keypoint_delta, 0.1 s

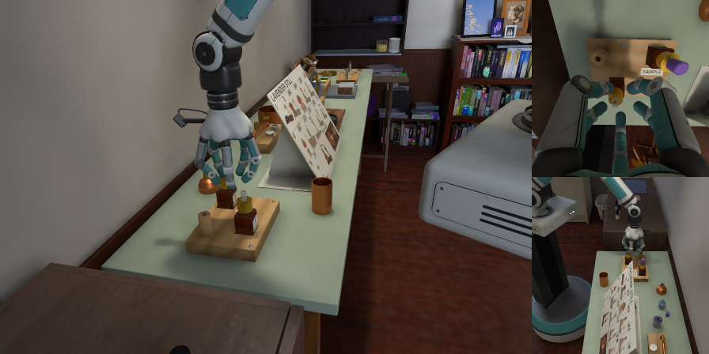R -91 344 717, 1 100 0, 93 0 37, 44, tips 0 -31 146, 28 -9 146, 18 24 146, -17 25 146, -29 -9 146. Base. Camera 1258, -2 44 90, 100 5 0

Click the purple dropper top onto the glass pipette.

R482499511505499484498499516t500500500i500500500m501500500r500501500l500500500
